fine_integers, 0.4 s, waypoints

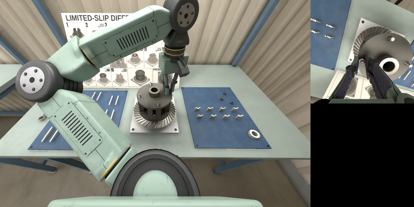R 564 -59 162, 0 0 -100, -33 94 0, 16. Base. Head 0 50. Camera 233 0 459, 64 0 -77, 0 -100 0
56418,-5859,16223,-5269,30937,-28,1608,0,0,0,8,8731

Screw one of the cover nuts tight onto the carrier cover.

56400,-5360,16213,8972,30085,91,852,-2,-1,0,5,8730
